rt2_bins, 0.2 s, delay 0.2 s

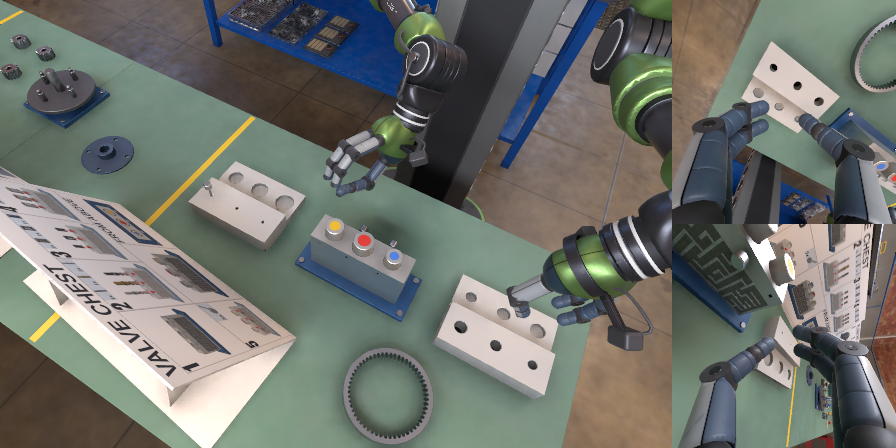R 453 -75 952, 86 -37 -34, 21 -34 91, 20, tips 0 -19 145, 12 18 147, -12 18 147. L 527 266 1002, -1 3 -100, 51 -86 -3, 33, tips 0 25 146, 12 -24 147, -12 -24 147. Base. Camera 832 112 1490, -48 -24 -84, -50 87 4

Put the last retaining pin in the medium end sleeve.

0 137 106 131 156 151 100 215 128 128 128 128 128 128 128 128 128 128 128 128 128 128 128 189 128 128 128 128 128 128 128 128 128 128 128 128
